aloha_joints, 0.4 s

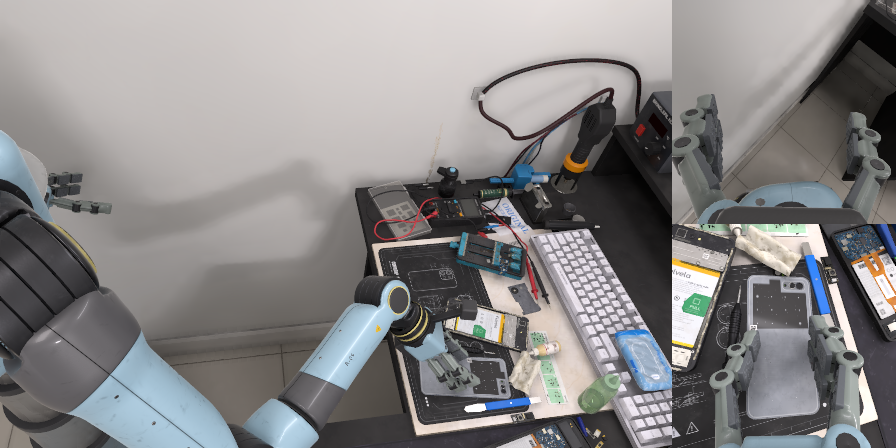R joints 4 32 94 -10 -79 -124, 453 -575 787, 28 -65 -71, -82 -55 18, 46. L joints -49 -11 142 24 -39 -23, 289 172 853, 82 -21 -54, -11 -97 21, 104. Torso joints 438. Camera -21 -603 1656, 53 35 -77, 60 -80 5
[-0.851, -0.188, 2.478, 0.421, -0.689, -0.406, 1.00, 0.071, 0.550, 1.634, -0.182, -1.370, -2.158, 0.45, 0.438]

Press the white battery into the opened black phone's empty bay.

[-0.851, -0.188, 2.478, 0.421, -0.689, -0.406, 1.00, 0.072, 0.539, 1.617, -0.201, -1.350, -2.152, 0.44, 0.438]
